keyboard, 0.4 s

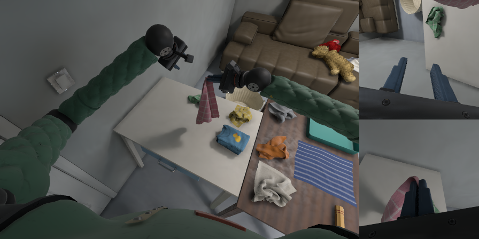R 139 472 579, -71 43 56, 32 -52 79, 2. L 4 403 603, 32 75 58, -61 63 -48, 40. Base. Head 6 53. Camera 1689, 0 81 59, 100 0 0

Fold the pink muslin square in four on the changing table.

R> d1 r7 s2 k10 e5 l6 z4 L> a1 r1 s1
